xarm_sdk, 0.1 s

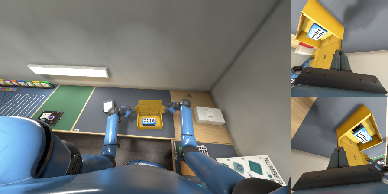R 591 -96 166, 23 49 -84, -90 43 0, 6. L 533 190 157, 53 -47 -70, 66 75 0, 6. Base. Camera 105 12 925, 62 10 -78, 16 -99 0
right.set_servo_cartesian([591.4, -95.5, 165.5, -179.9, 32.5, -115.2])
right.set_gripper_position(55)
left.set_servo_cartesian([532.8, 190.1, 156.9, 179.8, 45.2, 138.3])
left.set_gripper_position(55)
base.move(0.0, 0.0, 0.0)

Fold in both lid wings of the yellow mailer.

right.set_servo_cartesian([583.1, -90.5, 165.0, -178.9, 33.2, -123.1])
right.set_gripper_position(0)
left.set_servo_cartesian([526.5, 182.1, 155.9, 179.1, 45.7, 146.2])
left.set_gripper_position(0)
base.move(0.1, 0.2, 0.0)
